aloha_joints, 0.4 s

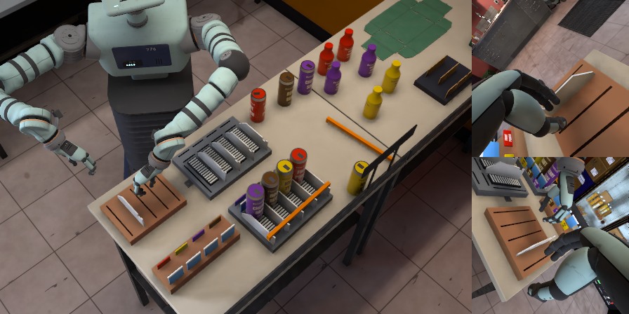R joints 87 71 -51 98 127 -81 12, 552 -179 183, 0 0 -100, 52 85 0, 46, tips 13 10 104, 20 68 105, 5 69 105. L joints 122 43 -108 79 137 -41 4, 604 1 122, -3 -1 -100, -57 82 2, 19, tips 12 -24 104, 20 -55 105, 5 -55 105. Torso joints 179. Base. Camera 1469 182 1511, -56 6 -82, 10 99 0
[2.137, 0.745, -1.891, 1.385, 2.398, -0.724, 0.070, 0.23, 0.012, -0.024, 0.104, 0.020, -0.055, 0.105, 0.005, -0.055, 0.105, 1.516, 1.242, -0.899, 1.712, 2.221, -1.420, 0.214, 0.58, 0.013, 0.010, 0.104, 0.020, 0.068, 0.105, 0.005, 0.069, 0.105, 0.179, 0.000, 0.000, 0.000]

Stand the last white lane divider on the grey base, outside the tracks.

[2.068, 0.518, -1.857, 1.114, 2.373, -0.736, 0.083, 0.23, 0.012, -0.024, 0.104, 0.019, -0.055, 0.105, 0.005, -0.055, 0.105, 1.516, 1.242, -0.899, 1.713, 2.221, -1.420, 0.216, 0.58, 0.012, 0.009, 0.104, 0.020, 0.068, 0.105, 0.005, 0.070, 0.105, 0.179, 0.000, 0.000, 0.000]
